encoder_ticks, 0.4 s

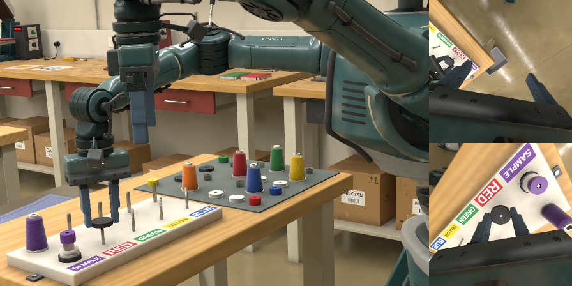R joints 96 16 -109 66 -78 77 -64, 562 -89 71, 0 0 -100, 92 38 0, 39. L joints 128 31 -111 95 -58 89 -123, 448 130 280, 0 0 -100, 0 100 0, 110. Torso joints 410. Base. Camera 339 1143 479, 1 -98 -22, -100 0 -5
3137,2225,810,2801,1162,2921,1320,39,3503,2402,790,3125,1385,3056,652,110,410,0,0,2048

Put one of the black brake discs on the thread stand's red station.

3099,2216,799,2784,1143,2889,1316,0,3503,2402,790,3125,1385,3056,652,110,410,0,0,2048
